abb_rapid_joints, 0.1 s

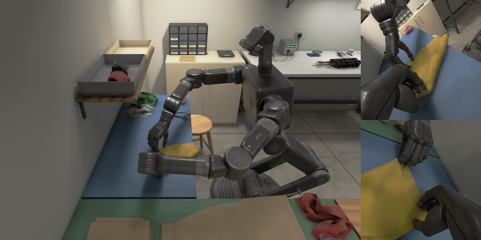R joints 98 -2 -92 68 72 -52 28, 572 179 816, 1 1 -100, 66 75 1, 26, tips 15 27 124, 21 68 125, 4 67 125, -12 68 121, -28 70 109. L joints 83 49 -61 54 118 -97 -89, 559 347 823, -2 -15 -99, 8 99 -15, 11, tips 15 -33 124, 21 -59 125, 4 -60 125, -12 -59 122, -28 -62 109. Torso joints 171. Base. Camera 480 1033 1538, -1 -84 -55, -100 1 0
T_ROB_R: MoveAbsJ [98.3,-2.1,-92.5,68.0,72.4,-52.2,27.8], vmax, fine, tool0;
T_ROB_R: g_MoveTo 25.8;
T_ROB_R: Set_thumb [14.8,26.5,124.3];
T_ROB_R: Set_index [21.0,67.5,124.9];
T_ROB_R: Set_middle [4.2,67.1,125.1];
T_ROB_R: Set_ring [-12.2,67.8,121.3];
T_ROB_R: Set_little [-27.9,69.6,109.2];
T_ROB_L: MoveAbsJ [83.0,49.3,-61.3,53.6,117.6,-96.8,-88.9], vmax, fine, tool0;
T_ROB_L: g_MoveTo 11.0;
T_ROB_L: Set_thumb [15.1,-33.5,124.2];
T_ROB_L: Set_index [21.1,-59.4,125.2];
T_ROB_L: Set_middle [3.7,-59.6,124.9];
T_ROB_L: Set_ring [-12.1,-59.4,121.7];
T_ROB_L: Set_little [-28.0,-62.0,109.2];
Set_torso [170.7];
Set_base [0.0,0.0,0.0];

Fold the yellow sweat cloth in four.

T_ROB_R: MoveAbsJ [98.3,-2.0,-92.5,68.0,72.3,-52.2,27.9], vmax, fine, tool0;
T_ROB_R: g_MoveTo 26.2;
T_ROB_R: Set_thumb [15.0,26.4,124.3];
T_ROB_R: Set_index [21.0,67.4,124.9];
T_ROB_R: Set_middle [4.2,67.5,125.1];
T_ROB_R: Set_ring [-13.0,67.4,121.3];
T_ROB_R: Set_little [-27.8,70.1,109.2];
T_ROB_L: MoveAbsJ [83.2,49.3,-61.2,53.2,117.5,-97.2,-89.1], vmax, fine, tool0;
T_ROB_L: g_MoveTo 17.5;
T_ROB_L: Set_thumb [15.1,-29.6,124.1];
T_ROB_L: Set_index [21.1,-63.7,125.2];
T_ROB_L: Set_middle [3.7,-64.0,124.9];
T_ROB_L: Set_ring [-12.1,-64.2,121.7];
T_ROB_L: Set_little [-27.5,-66.2,109.2];
